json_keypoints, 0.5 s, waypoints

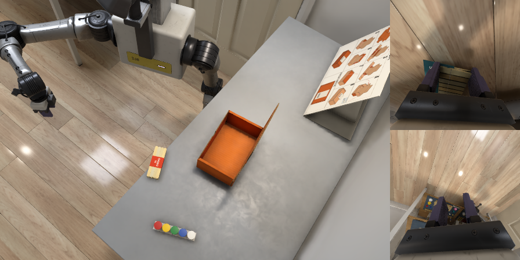R 434 -312 738, 2 0 -100, -95 -31 -2, 34. L 74 282 51, 3 2 -100, -61 79 0, 59. Base. Camera 924 413 1893, -46 -9 -88, -30 95 6
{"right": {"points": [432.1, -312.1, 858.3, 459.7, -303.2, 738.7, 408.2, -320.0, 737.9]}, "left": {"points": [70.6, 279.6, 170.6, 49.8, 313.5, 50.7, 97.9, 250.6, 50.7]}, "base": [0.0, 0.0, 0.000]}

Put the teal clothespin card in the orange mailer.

{"right": {"points": [432.1, -311.9, 858.0, 459.7, -303.0, 738.4, 408.2, -319.8, 737.6]}, "left": {"points": [42.3, 241.7, 187.8, 24.1, 271.5, 67.8, 66.4, 216.4, 67.9]}, "base": [-0.1, 0.0, 0.000]}
